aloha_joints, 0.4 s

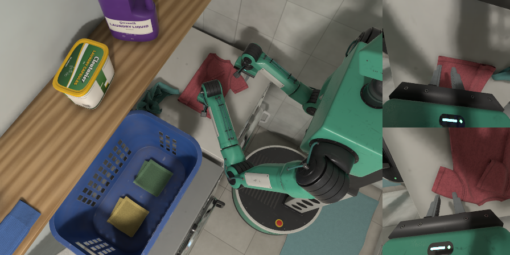R joints 3 -5 1 109 -6 -109 89, 478 -232 67, 6 -1 -100, 100 -2 6, 31. L joints 27 3 -42 87 19 -103 -48, 545 10 69, 4 -1 -100, 100 -2 4, 24. Torso joints 842. Base. Camera 293 577 1403, 19 -31 -93, -87 -49 -2
[0.474, 0.049, -0.735, 1.511, 0.334, -1.792, -0.833, 0.22, 0.059, -0.083, 0.012, 1.904, -0.098, -1.898, 1.545, 0.28, 0.842, 0.000, 0.000, 0.000]

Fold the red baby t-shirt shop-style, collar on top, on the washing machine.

[0.444, 0.052, -0.747, 1.487, 0.332, -1.763, -0.831, 0.22, 0.014, -0.092, 0.009, 1.882, -0.104, -1.890, 1.547, 0.28, 0.842, 0.000, 0.000, 0.000]
